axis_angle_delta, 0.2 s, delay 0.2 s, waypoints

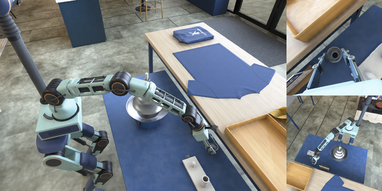R 773 -352 64, 48 -23 -85, -43 -90 0, 55. Base. Camera 305 -819 991, 16 71 -68, 97 -25 -4

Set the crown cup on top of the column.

position: -1.4 2.5 7.8; rotation: -0.38 0.66 -0.65 0.7; gripper: 5.3
base: 0.0 0.0 0.0
